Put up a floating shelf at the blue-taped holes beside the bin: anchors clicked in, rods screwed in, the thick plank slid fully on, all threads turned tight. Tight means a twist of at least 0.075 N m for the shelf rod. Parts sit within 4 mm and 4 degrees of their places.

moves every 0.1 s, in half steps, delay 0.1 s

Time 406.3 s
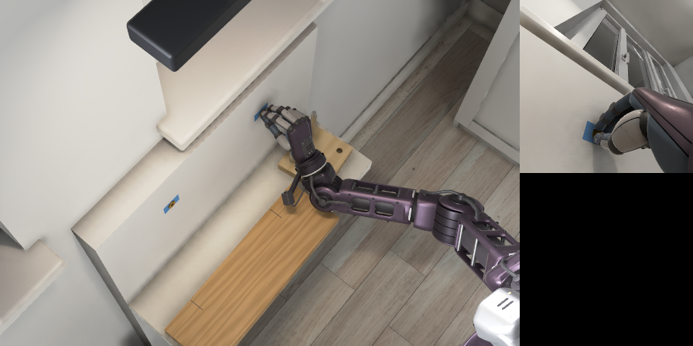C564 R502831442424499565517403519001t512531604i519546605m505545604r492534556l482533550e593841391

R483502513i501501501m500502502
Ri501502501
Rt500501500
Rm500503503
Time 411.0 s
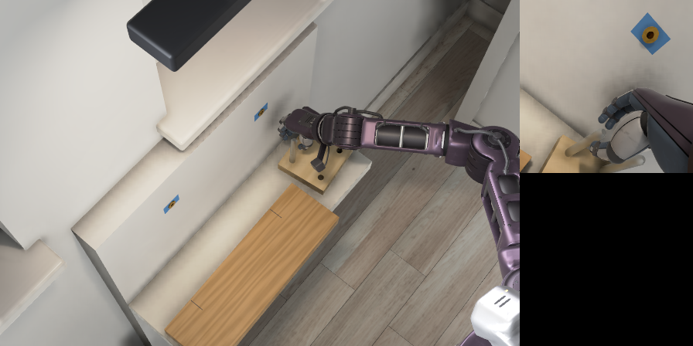C564 R517862443493600506424491564025t513520604i520558605m505558605r492534556l482533550e603810410

R500544497493500493500
R501542498494500491500
R500540497494500491500
R498534499495500494500
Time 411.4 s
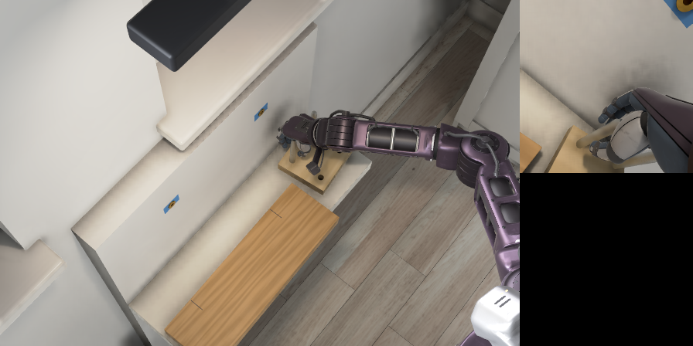C564 R517871443499600501424498564025t513520604i520558605m505558605r492534556l482533550e599813408

R498520499
R500508497
hold
hold
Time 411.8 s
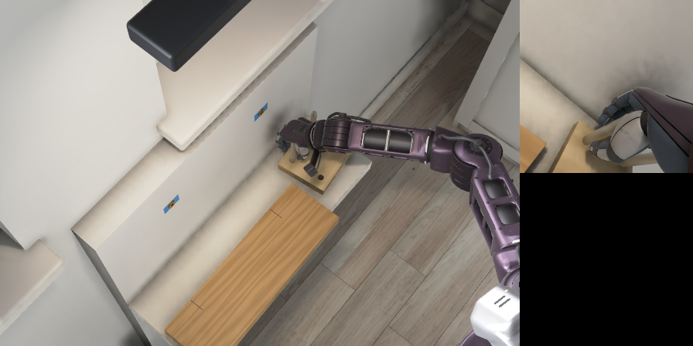C564 R517874443500600500423500564025t513520604i520558605m505558605r492534556l482533550e598814408

R501498498
hold
hold
R501498498
hold
hold
R501498498
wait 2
Rt500510500i500490500m500490500
Rt500503500i500499500m500498500r500500499
